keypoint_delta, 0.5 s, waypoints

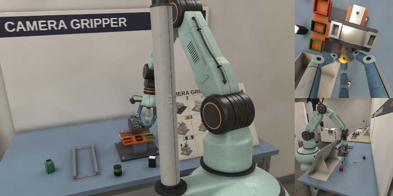R -24 473 1086, -14 97 -17, -4 17 98, 20, tips 0 -18 147, 18 8 146, -14 9 146. Base. Camera 574, -1 30 95, 100 4 0

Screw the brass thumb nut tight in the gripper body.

R500500499495503517501497487t500520490i474488485m522486484 B500500500
